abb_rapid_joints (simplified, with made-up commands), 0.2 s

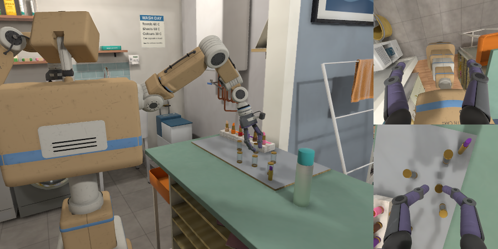R joints 35 137 -87 104 -55 10 -44, -88 -705 96, -32 -20 -93, -35 93 -8, 27, tips 0 -22 146, 0 21 147. L joints 144 -12 -128 63 -74 67 -113, 404 70 284, 0 0 -100, 0 -100 0, 126, tips 0 75 146, 0 -74 147. Torso joints 479. Base. Camera -961 -63 501, 90 -34 -27, -36 -93 -2
T_ROB_R: MoveAbsJ [35.0,137.1,-86.5,103.7,-55.3,10.0,-43.5], v10, fine, tool0;
T_ROB_R: g_MoveTo 26.7;
T_ROB_R: Set_thumb [0.0,-22.1,145.9];
T_ROB_R: Set_index [0.0,21.2,146.5];
T_ROB_L: MoveAbsJ [144.0,-12.2,-128.4,63.4,-73.8,67.2,-113.4], v10, fine, tool0;
T_ROB_L: g_MoveTo 126.1;
T_ROB_L: Set_thumb [0.0,74.6,146.0];
T_ROB_L: Set_index [0.0,-74.1,146.5];
Set_torso [478.6];
Set_base [0.0,0.0,0.0];

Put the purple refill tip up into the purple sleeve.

T_ROB_R: MoveAbsJ [39.4,139.5,-95.9,97.9,-53.1,15.9,-45.6], v300, fine, tool0;
T_ROB_R: g_MoveTo 26.9;
T_ROB_R: Set_thumb [0.0,-22.2,145.8];
T_ROB_R: Set_index [0.0,21.3,146.5];
Set_base [0.1,0.1,0.0];
